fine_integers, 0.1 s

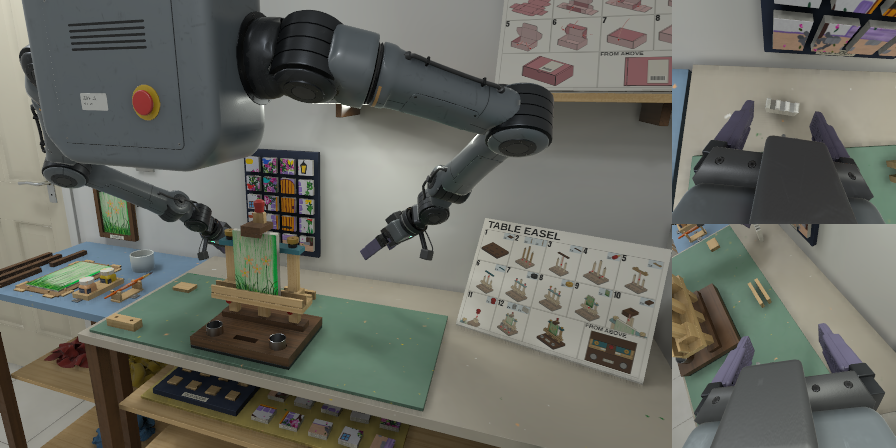R 487 -238 204, 28 68 -68, 93 -38 0, 94. L 598 283 89, 68 -11 -72, -16 -99 0, 82. Base. Camera -596 -526 605, 90 34 -29, 35 -94 0
48708,-23783,20392,-20956,-14103,-9219,9370,59826,28278,8881,28489,-2347,11476,8177,0,0,0

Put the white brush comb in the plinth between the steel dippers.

48695,-23762,20389,-20951,-14099,-9211,9371,60340,28479,8667,28385,-2188,11707,8177,-5,2,0
